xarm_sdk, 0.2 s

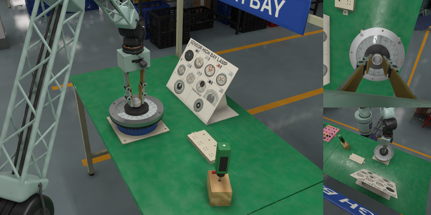R 604 -536 140, 0 0 -100, -5 100 0, 40. Camera -592 -102 913, 76 -36 -54, -43 -90 -1
arm.set_servo_cartesian([603.8, -535.9, 139.9, 179.9, 0.1, -177.0])
arm.set_gripper_position(192)

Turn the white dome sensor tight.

arm.set_servo_cartesian([603.8, -536.0, 139.9, 180.0, 0.0, -172.8])
arm.set_gripper_position(150)
